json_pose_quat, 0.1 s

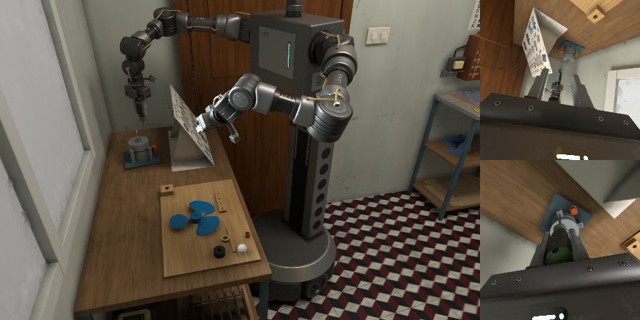R 578 -398 223, 0 -1 -100, -46 89 -1, 33. L 530 114 327, 0 -78 -62, 100 0 0, 40. Base. Camera 1038 1063 842, -48 -71 -52, -82 57 -2
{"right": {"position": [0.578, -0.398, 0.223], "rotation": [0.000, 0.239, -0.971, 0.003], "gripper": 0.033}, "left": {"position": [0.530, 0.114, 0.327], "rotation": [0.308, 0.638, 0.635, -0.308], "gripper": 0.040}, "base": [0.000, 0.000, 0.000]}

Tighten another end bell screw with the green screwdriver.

{"right": {"position": [0.579, -0.399, 0.219], "rotation": [0.000, 0.193, -0.981, -0.002], "gripper": 0.020}, "left": {"rotation": [0.307, 0.639, 0.634, -0.309]}}
